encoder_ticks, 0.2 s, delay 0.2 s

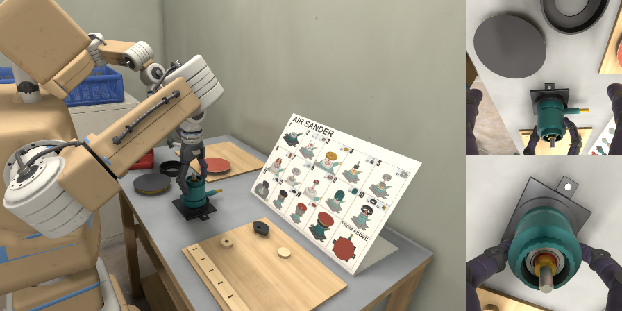R joints 123 -6 -109 85 -71 30 155, 389 -36 75, 2 -1 -100, 90 44 2, 59, tips 0 -38 145, 0 38 146. L joints 129 36 -106 110 -63 32 -7, 381 155 136, 0 -34 -94, 100 -1 0, 126, tips 0 75 146, 0 -74 147. Torso joints 369. Base. Camera 39 -721 524, 53 74 -41, 83 -56 5
3452,1979,810,3012,1237,2384,3812,59,0,-38,145,0,38,146,3513,2456,842,3305,1336,2412,1964,126,0,75,146,0,-74,147,369,0,0,2048

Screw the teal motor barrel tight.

3451,1977,811,3005,1232,2385,3826,33,0,-39,145,0,37,146,3519,2467,822,3266,1321,2431,1908,109,0,63,146,0,-62,147,369,0,0,2048
